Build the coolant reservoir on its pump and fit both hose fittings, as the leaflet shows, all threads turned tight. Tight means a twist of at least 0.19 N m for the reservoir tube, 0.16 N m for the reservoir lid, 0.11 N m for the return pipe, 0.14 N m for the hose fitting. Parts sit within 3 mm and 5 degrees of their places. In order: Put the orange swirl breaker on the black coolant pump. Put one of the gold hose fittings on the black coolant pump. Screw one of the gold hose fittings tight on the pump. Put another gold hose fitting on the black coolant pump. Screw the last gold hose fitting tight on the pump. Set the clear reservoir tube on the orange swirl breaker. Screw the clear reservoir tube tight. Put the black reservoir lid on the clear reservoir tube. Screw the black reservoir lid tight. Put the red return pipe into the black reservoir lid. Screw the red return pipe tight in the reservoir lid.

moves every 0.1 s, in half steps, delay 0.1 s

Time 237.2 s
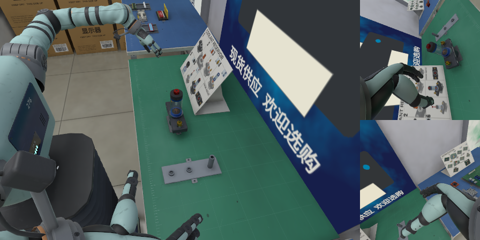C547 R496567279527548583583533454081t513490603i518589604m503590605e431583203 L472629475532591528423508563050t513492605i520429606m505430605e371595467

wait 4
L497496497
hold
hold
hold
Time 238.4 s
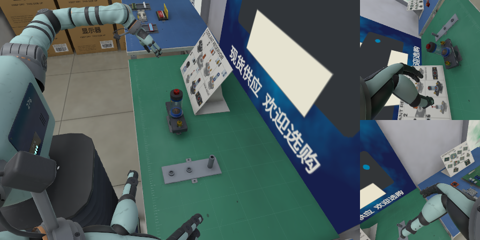C547 R496567279527548583583533454081t513490603i518589604m503590605e431583203 L472629474531591528423507563050t513492605i520429606m505430605e370594467

hold
hold
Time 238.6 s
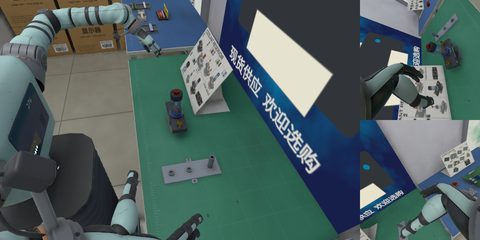C547 R496567279527548583583533454081t513490603i518589604m503590605e431583203 L472629474531591528423507563050t513492605i520429606m505430605e370594467

done
